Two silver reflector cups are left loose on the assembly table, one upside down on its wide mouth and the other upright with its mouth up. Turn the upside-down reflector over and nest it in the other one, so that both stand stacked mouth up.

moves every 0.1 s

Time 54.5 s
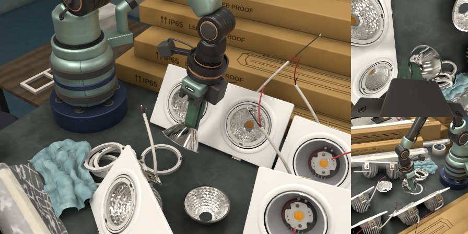C539 R505627401484598511441499419007

R474495519508503514500
R473496519509503515500
R473497519509503516500
R473498518509503516500
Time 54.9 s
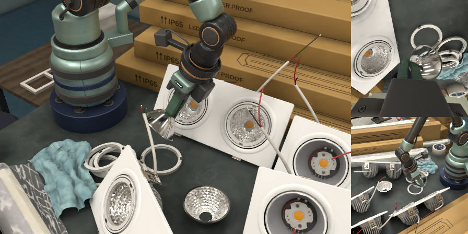C539 R494626409464590524438496422006

R474500517509503516500
R475502516508503516500
R477503514508504516500
R479503512508504516500
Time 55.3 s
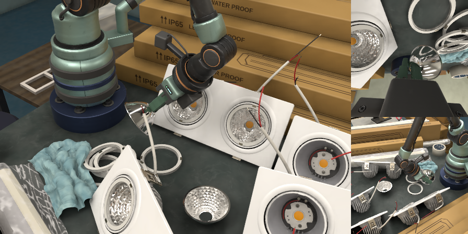C539 R484627415446576536435491424006

R481504511508504516500
R483505510507504516500
R486507508507503516500
R488507507507503515500
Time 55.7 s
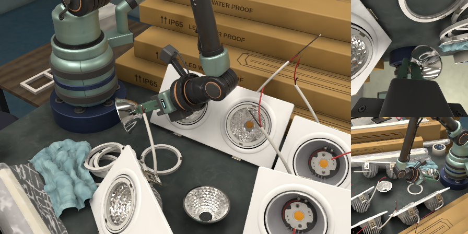C539 R477629419433557547435484426006

R490508505507503514500
R492509504506503512500
R495509502504502509500
R497508502503501506500
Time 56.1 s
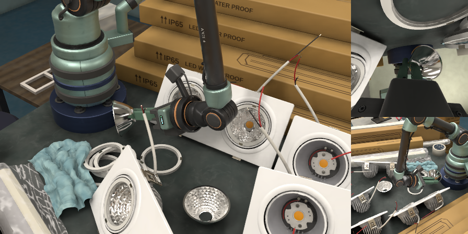C539 R474633420426542553435479427006

R498508501501501504500
R499507500
R500505499500500500500
hold
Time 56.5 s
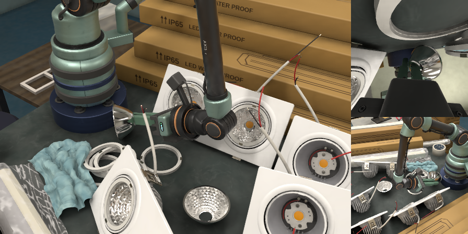C539 R474635420426539554435478427006

hold
R500500500500500500500
R500500500500500500510
R501501501500499500504
R501501501500498500512
R502501501501498501500
